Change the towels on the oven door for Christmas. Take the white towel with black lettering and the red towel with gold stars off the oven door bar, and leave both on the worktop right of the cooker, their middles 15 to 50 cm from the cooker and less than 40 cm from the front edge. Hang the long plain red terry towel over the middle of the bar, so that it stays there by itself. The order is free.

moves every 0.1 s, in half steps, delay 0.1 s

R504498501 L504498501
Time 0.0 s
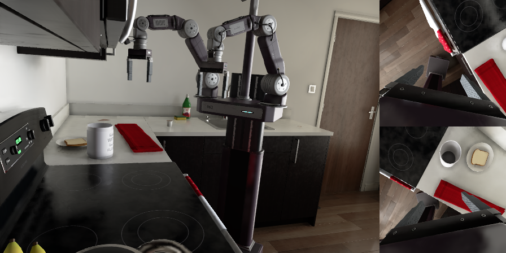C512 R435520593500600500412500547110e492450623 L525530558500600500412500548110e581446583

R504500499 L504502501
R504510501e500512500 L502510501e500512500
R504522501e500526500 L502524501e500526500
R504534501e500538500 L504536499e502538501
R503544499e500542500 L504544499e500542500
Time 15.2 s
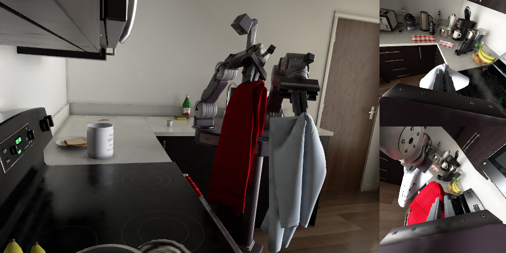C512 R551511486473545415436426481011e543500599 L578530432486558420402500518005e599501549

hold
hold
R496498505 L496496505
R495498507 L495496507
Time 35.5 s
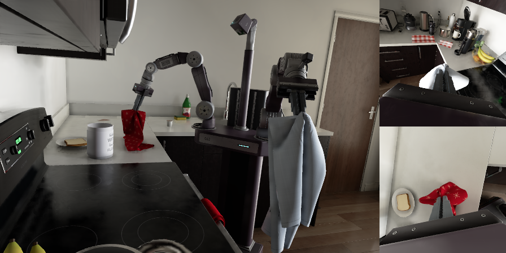C512 R418572658467594508576522561005e500488643 L577529433486558420402501518005e598501549

R484606564500508494500
R486602559501506496500
R488598553501506498500
R490588545
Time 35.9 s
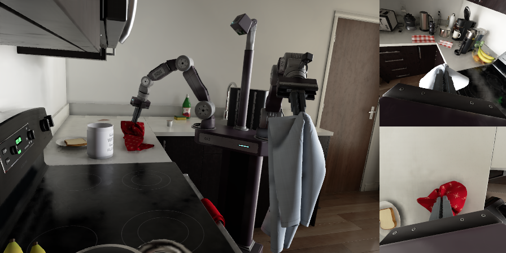C512 R414593670471595509580519557005e487495650 L577529433486558420402501518005e598501549

R493574538500502500540
R497554527500502500540
R500536517502502501540
R501518509502502501534
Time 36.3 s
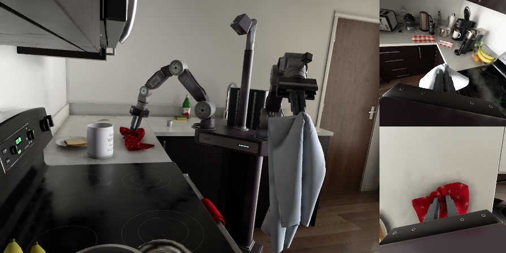C512 R413605676471595509580519556045e481501654 L577529433486558420402501518005e598501549

hold
R502500501500500500500
hold
hold
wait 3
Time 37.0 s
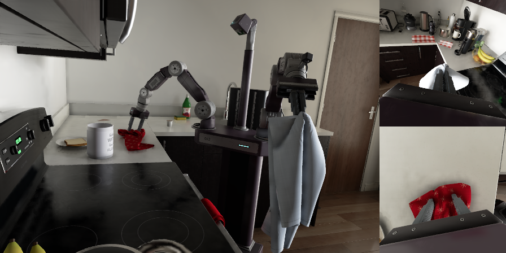C512 R413606676471595509581519556055e480501654 L577529433486558420402501518005e598501549

hold
R504498501
R504498499
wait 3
R504484501500500500505 L497498508
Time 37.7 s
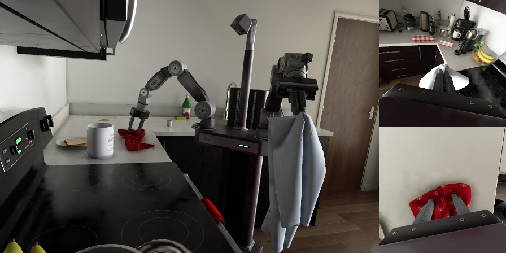C512 R413605676471595509581519556055e480501654 L577529433486558420402501518005e598501549

R507468498500500500513 L493496514502504501500
R514444490498496499500 L484494526504508499500
R523424476497492497514 L479492535505512498500
R533412454496482494500 L469490546505516498500
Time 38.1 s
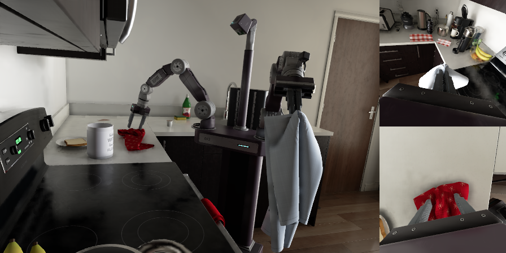C512 R416595674472596508579519558075e486496652 L574529438482560422403501523005e598498552

R539414431493474491509 L460488558507520498500
R547422408489462490500 L450486569510524497500
R552428393485454488508 L440484579510530497500
R555432386481448489500 L431482592510536497500
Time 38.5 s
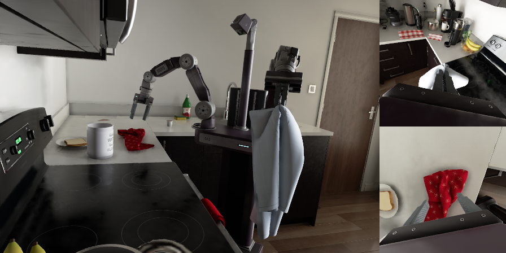C512 R423581659476597498567518572093e495491647 L565526449473564428407502536005e598495558

R554434383480446491508 L425480603510542497500
R555434381479442493500 L421476610507546498500
R556432382477440494509 L418476611506548500500
R558432383474436495500 L419476609504548501500
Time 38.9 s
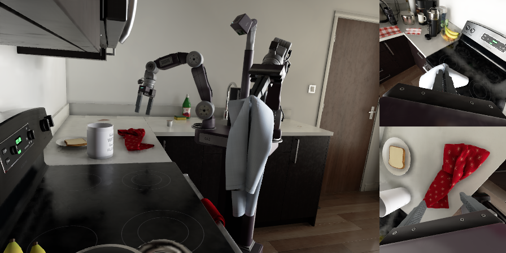C512 R434567636486597478536525590109e504487642 L549522470456567441421501561005e598490568

R558432383473434497500 L420476607501550503500
R560434383475430500500 L427478599501548504500
R563436387473430505500 L435480589501544504500
R570442387474434514500 L445482578501538504500
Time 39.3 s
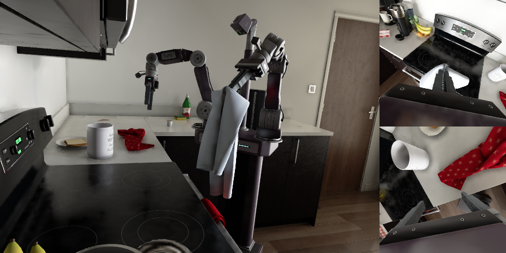C512 R448552609503591458487542590109e509486639 L532517493437567461448500585005e599487576

R575446389472438524500 L453484568499534504500
R583452391473442533500 L464486555499528504500
R586456395471446539500 L471488545499524504500
R586460395470448542500 L480492531499518504500
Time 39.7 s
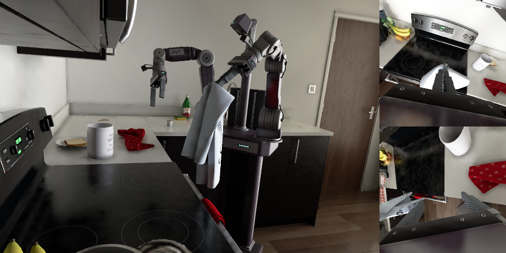C512 R464542587504583445443548567109e523484639 L523515505429565474466500594005e599487578

R586460395470446542500 L488494521499512504500
R589460393471446541500
R590458394469446540500 L499498504
R590458396468446537500
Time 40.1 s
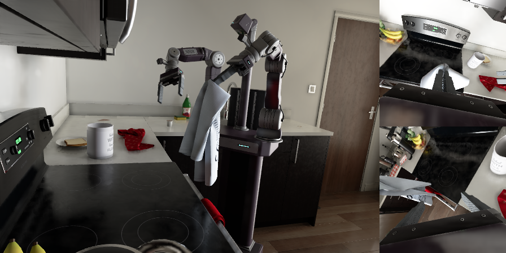C512 R479536568504574433415538536109e532485643 L522514508427564478471500596005e599486578

R592458397468446536500
R592460397470448532500
R591460398468452529500
R582464406472458526500
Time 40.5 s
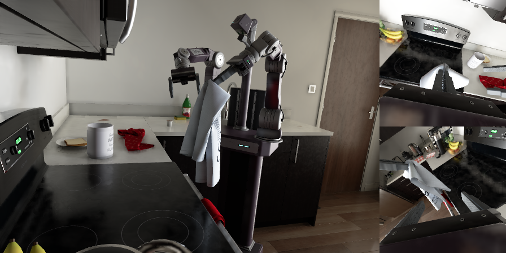C512 R498528547515561422402518495109e531485647 L522514508427564478471500596005e599486578

R570468421476466521500
R552476444480476514500
R536482464487486508500
R519490483492494504500
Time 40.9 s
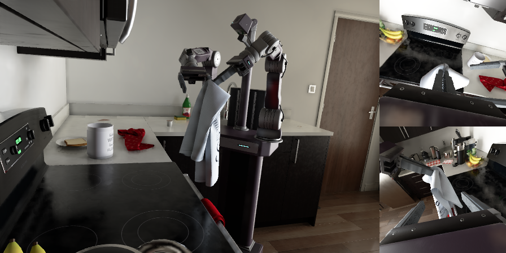C512 R510522532524552418404502473109e526484643 L521514507427564478471500596005e599486578

hold
R500498500
hold
hold
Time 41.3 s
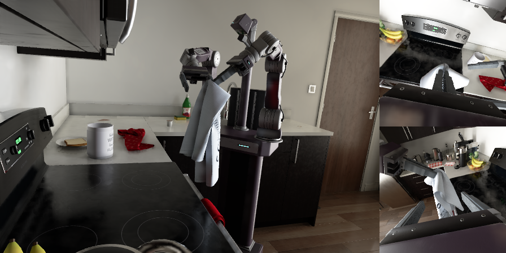C512 R512522530525550417404500471109e526484642 L521514507427564478471500596005e599486578

hold
hold
L502498501
hold
hold
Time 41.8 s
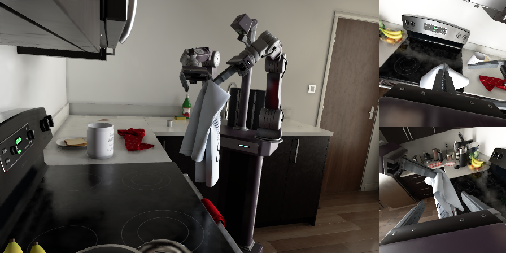C512 R512522530525550417404500472109e526484642 L522514507427564478471500596005e599486578

L500500500
hold
hold
hold
R507510486
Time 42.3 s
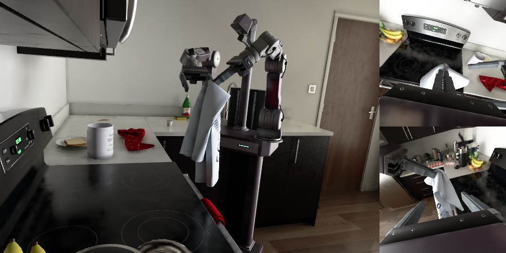C512 R512522530525550417404500472109e526484642 L522514507427564478471500596005e598487578

R513522464500498500500
R519534441499498497500 L502498501
R523544423499498497500
R526550416
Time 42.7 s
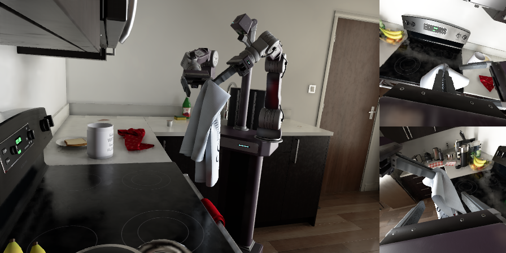C512 R515528519526550417405501470109e522484633 L522514507427564478471500596005e599486578

R525550418499500502460
R521540433497502503460
R515526452497502503460
R509512475497502501460
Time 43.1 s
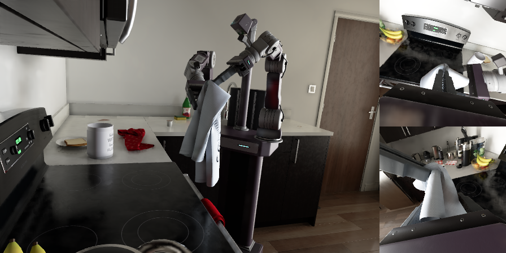C512 R519537504525550417404500471069e519487621 L522514507427564478471500596005e599486578

R505502493498502499490
R501498503500500500490
R501498504500500500490
R499498502500500500490
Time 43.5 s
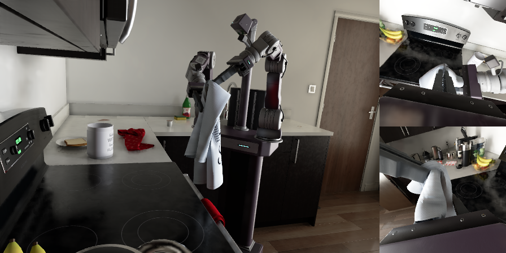C512 R520538503525550417404500471050e519487619 L522514507427564478471500596005e599486578

R499498502500500500490
hold
R501498503500500500490
R501498503500500500490
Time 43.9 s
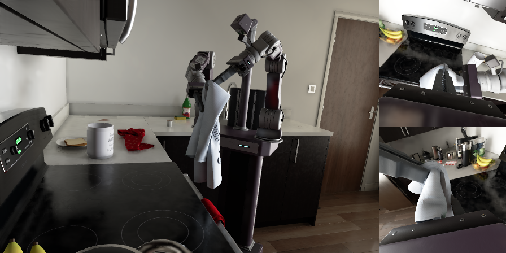C512 R520538503525550417404500471030e519487619 L522514507427564478471500596005e599486578

R501498503500500500490
R501498503500500500490
R501498503500500500490
R501498503500500500490
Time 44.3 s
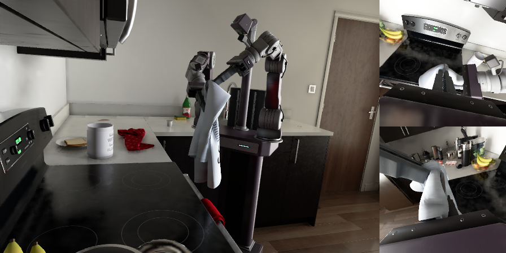C512 R520538503525550417404500471012e519487619 L522514507427564478471500596005e599486578

R499500502500500500494
R499500502498500499494
hold
hold
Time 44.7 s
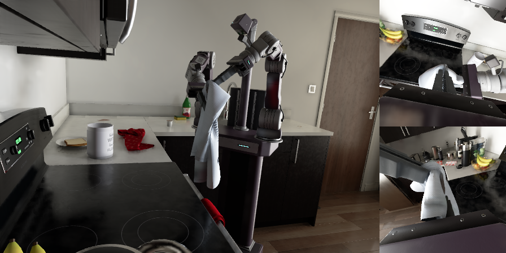C512 R520538503525549417404500471009e519487619 L522514507427564478471500596005e598487578

hold
hold
L501498503500500500540
L501498503500500500540
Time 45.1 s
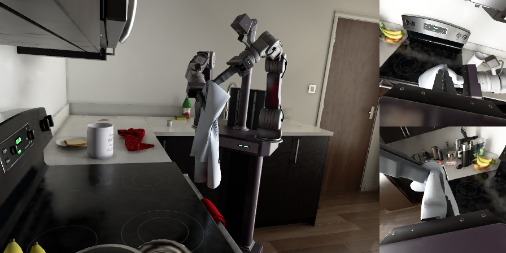C512 R520538503525549417404500471009e519487619 L522515507427564478471500596005e598487578

L501496503500500500540
L501496503500500500540
L501500503500500500515
hold
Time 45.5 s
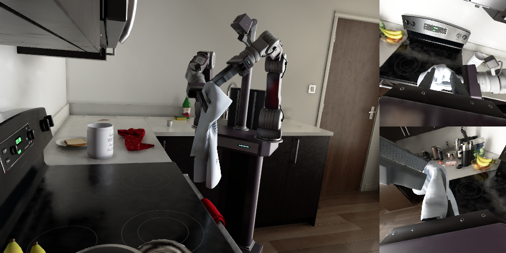C512 R520538503525550417404500471009e519487619 L522514507427564478471500596052e598487578

hold
hold
L503496503500500500523
L511490506
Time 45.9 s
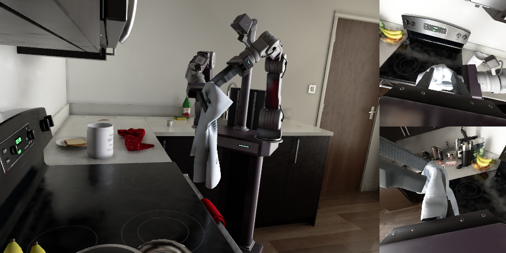C512 R520538503525549417404500471009e519487619 L522514507427564478471500596075e598487578

L524484511500500500517
R499496504500502500500 L543476515
R490494509502504501500 L566470517500502500518
R471492522502510501500 L589472519
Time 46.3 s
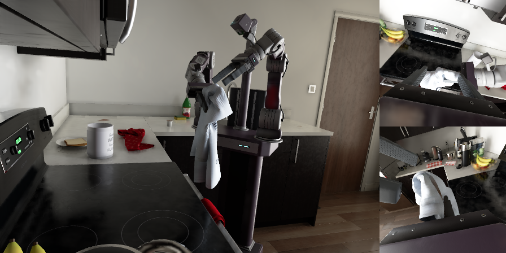C512 R519538504524550417404500472009e519487620 L530510509426564478471500596110e602486581

R446488534503516499500 L600480516
R419482548503524497500 L597494513
R400480560504532495500 L580502509
R387482568504536495500 L555504507
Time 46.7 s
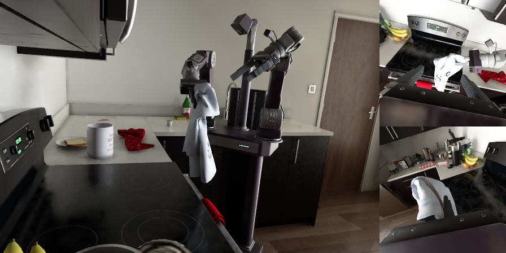C512 R504535513512551415401503488009e519485628 L549508511426564478472500596110e606485586

R384484576506538496500 L535504504
R388488583506540494500
R396494591508540490500
R403500600508540488500
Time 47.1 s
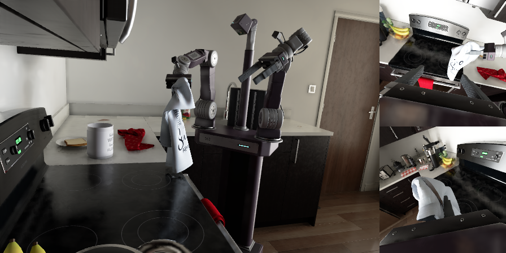C512 R481532529492554416401508515009e523484637 L554509512426564479472500596110e606485587

R407504607511540487500
R410504610511542487500
R409504612511542487500 L502498501
R411506613512544485500
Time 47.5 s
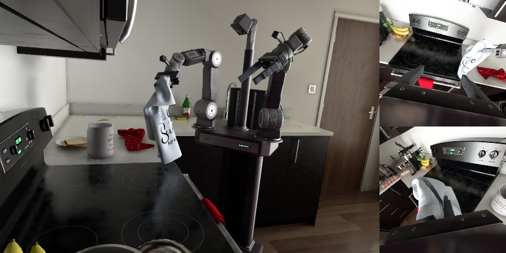C512 R465533548477560423409515539009e527484642 L554509512426564479472500596110e606485587

R412510611512546485500
R412518605512546485500
R414530599512546483500
R416550589513544481500
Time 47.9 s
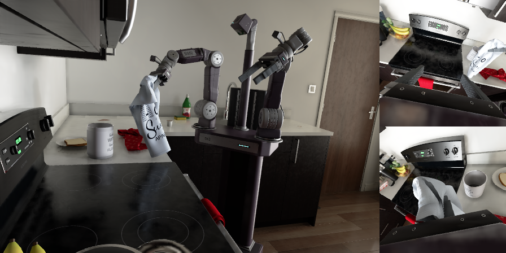C512 R445536573462570439430521568009e528484641 L554509512426564479472500596110e606485587

R420572578513542481500
R424592566515540482500
R426602559514540484500
R428606555514538486500
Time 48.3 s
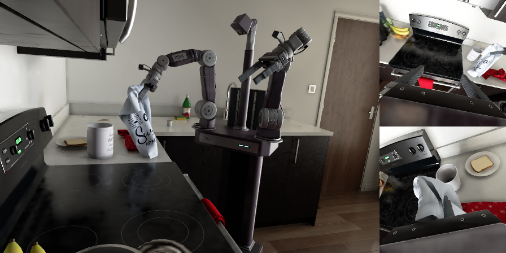C512 R429554587457580457455522586009e516485636 L554509512426564479472500596110e606485587

R429604556514534486500
R433602553513532488500
R438600550512530489500
R446596545512526491500
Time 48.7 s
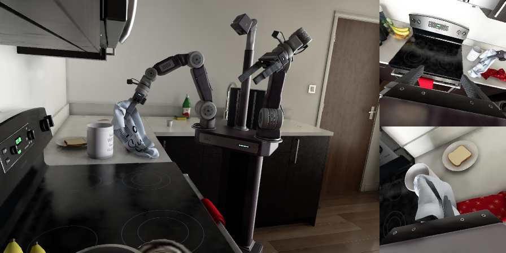C512 R416573596458586472475519595009e503487633 L554509512426564479472500596110e606485587

R454590539510524491500
R461584533508522488500 L502500501
R465580528508520490500
R470572524507516492500
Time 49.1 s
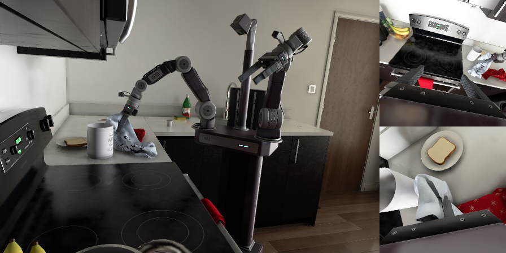C512 R407591604462591484492514599009e487495629 L554509512426564479472500596110e606485587

R476558519506514496540
R485538514503510497540
R491522507503506499540
R497508503502502501533
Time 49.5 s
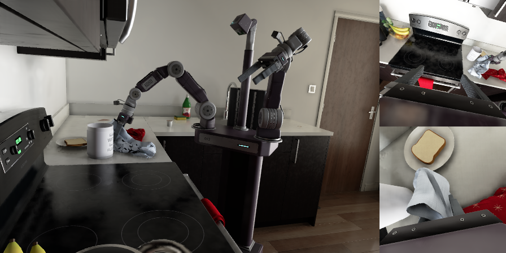C512 R402602608464593491501511599048e477503627 L553509512426564479472500596110e606485587

hold
hold
R502498501500500500500
hold
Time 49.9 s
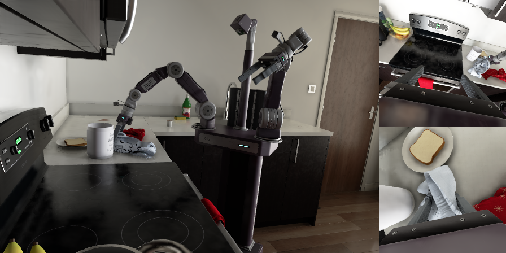C512 R402603608464593491501510599070e477503627 L554509512426564479472500596110e606485587

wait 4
L504500499
hold
hold
L504498501
hold
R502496501500500500512
R506488502
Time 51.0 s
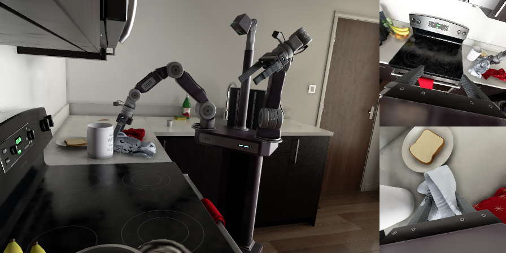C512 R402603608464593491501510599070e477503627 L554509512426564479472500596110e606485587

R509478503500500500524
R518460504
R525440507501500498509
R531420509
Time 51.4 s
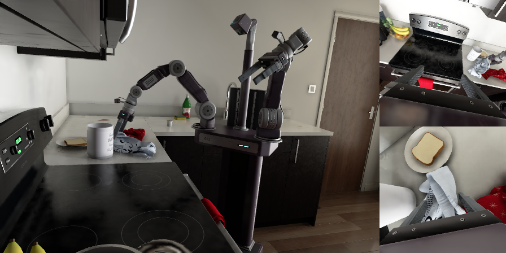C512 R404595609464593491502510599104e482499628 L554509512427564479472500596110e606485587

R535408510500500500507
R533398514
R528390518
R517392523
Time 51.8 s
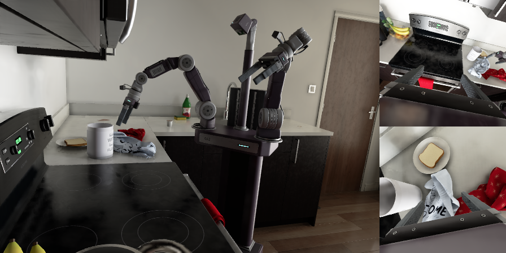C512 R410578611464593491501510599110e491493631 L554509512426564479472500596110e606485587

R510402525
R505424521
R502448513
R500472506
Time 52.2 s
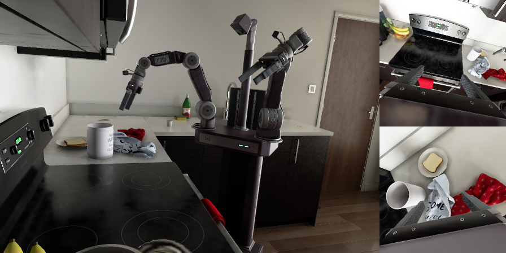C512 R412559615464593491501510599110e498489634 L554509512426564479472500596110e606485587

hold
hold
hold
hold
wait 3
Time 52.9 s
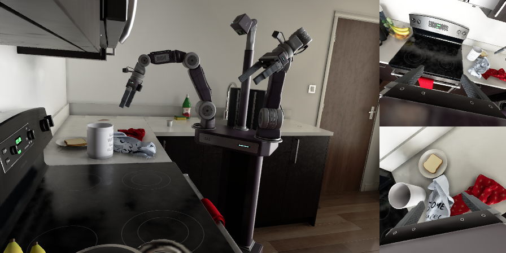C512 R412557615464593491502510599110e498489634 L554509512426564479472500596110e606485587

hold
hold
hold
hold
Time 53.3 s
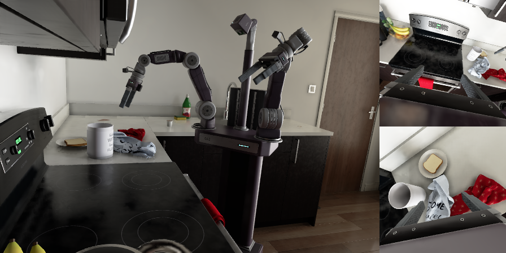C512 R412557615464593491502510599110e498489634 L554509512426564479472500596110e606485587

hold
hold
hold
hold
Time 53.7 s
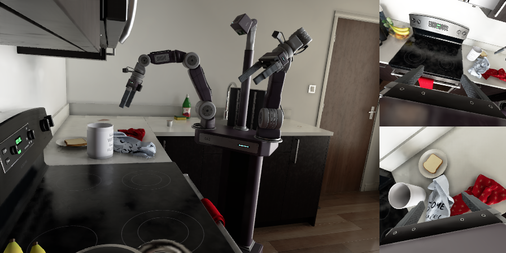C512 R412557615464593491502510599110e498489634 L554509512426564479472500596110e606485587

hold
hold
hold
hold
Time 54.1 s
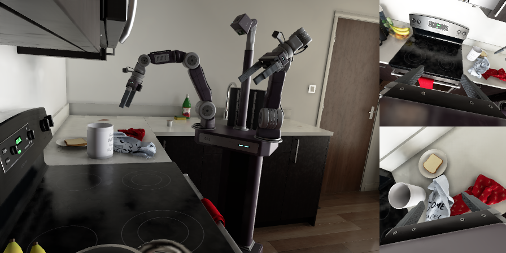C512 R412557615464593491502510599110e498489634 L554509512426564479472500596110e606485587

done
